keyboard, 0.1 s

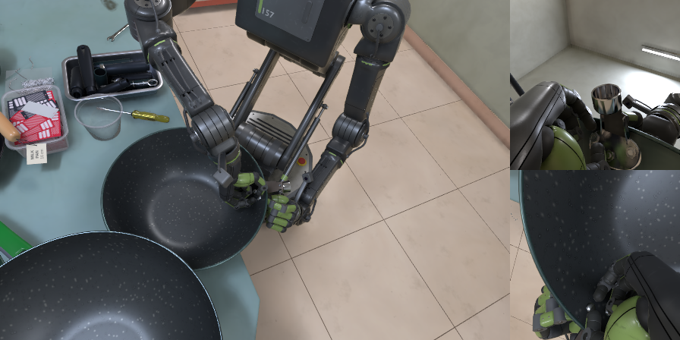R 119 668 357, 86 50 -1, -49 84 -23, 4, tips 17 34 106, 18 61 108, 7 43 73, -10 40 64, -21 39 58. L 118 666 352, -89 -46 0, -34 66 67, 7, tips 17 -31 106, 18 -62 108, 6 -44 75, -10 -40 66, -21 -39 60. Camera 750, 13 83 54, 99 -16 0

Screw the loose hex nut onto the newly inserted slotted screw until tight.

R> x1
